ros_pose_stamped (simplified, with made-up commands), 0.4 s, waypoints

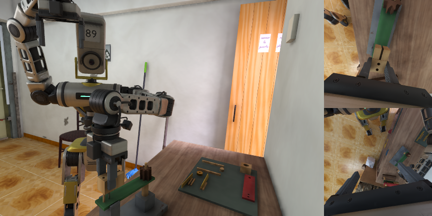R 340 -25 1411, 0 0 -100, 0 100 0, 110. L 556 147 1041, 0 0 -100, 75 66 0, 34. Base. Camera 989 213 1311, -97 16 -17, 16 99 5
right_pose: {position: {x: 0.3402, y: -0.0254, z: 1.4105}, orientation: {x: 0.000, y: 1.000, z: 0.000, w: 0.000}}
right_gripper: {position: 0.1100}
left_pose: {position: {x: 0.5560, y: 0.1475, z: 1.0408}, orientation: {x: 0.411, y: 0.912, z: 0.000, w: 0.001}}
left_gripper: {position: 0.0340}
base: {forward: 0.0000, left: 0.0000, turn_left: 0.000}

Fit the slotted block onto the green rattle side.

right_pose: {position: {x: 0.3406, y: -0.0253, z: 1.4104}, orientation: {x: 0.000, y: 1.000, z: 0.000, w: 0.000}}
left_pose: {position: {x: 0.5556, y: 0.1478, z: 1.0101}, orientation: {x: 0.411, y: 0.911, z: 0.000, w: 0.000}}
left_gripper: {position: 0.0001}
base: {forward: 0.0000, left: -0.0001, turn_left: 0.000}
